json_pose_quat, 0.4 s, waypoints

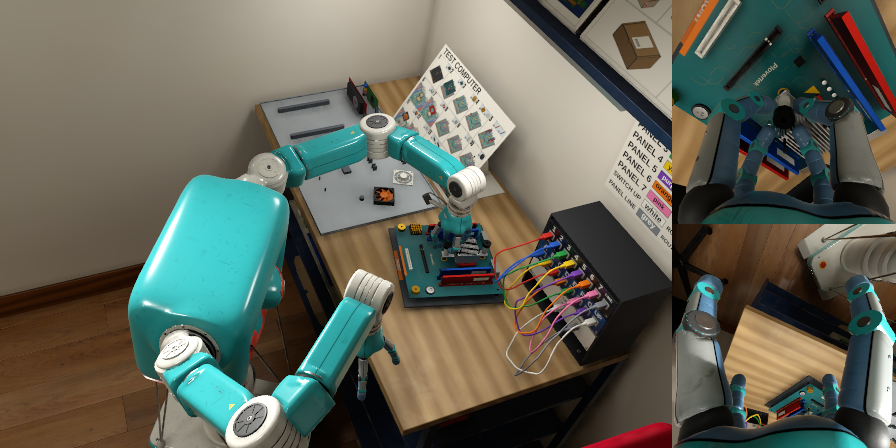R 367 -176 242, 0 -1 -100, -24 97 -1, 126, tips 0 -73 123, 72 0 123, 0 72 123, -72 0 123. L 534 302 97, -1 0 -100, -32 95 1, 28, tips 0 21 123, 21 0 124, 0 -21 123, -21 0 123. Base. Camera 388 -826 1326, -9 67 -73, 98 19 5
{"right": {"position": [0.367, -0.176, 0.242], "rotation": [0.000, 0.119, -0.993, 0.003], "gripper": 0.126, "thumb": [0.000, -0.073, 0.123], "index": [0.072, 0.000, 0.123], "middle": [0.000, 0.072, 0.123], "ring": [-0.072, 0.000, 0.123]}, "left": {"position": [0.534, 0.302, 0.097], "rotation": [0.005, 0.161, -0.987, -0.003], "gripper": 0.028, "thumb": [0.000, 0.021, 0.123], "index": [0.021, 0.000, 0.124], "middle": [0.000, -0.021, 0.123], "ring": [-0.021, 0.000, 0.123]}, "base": [0.000, 0.000, 0.000]}

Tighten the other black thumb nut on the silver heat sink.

{"left": {"position": [0.534, 0.302, 0.093], "gripper": 0.014, "thumb": [0.000, 0.013, 0.123], "index": [0.013, 0.000, 0.123], "middle": [0.000, -0.013, 0.123], "ring": [-0.013, 0.000, 0.123]}}
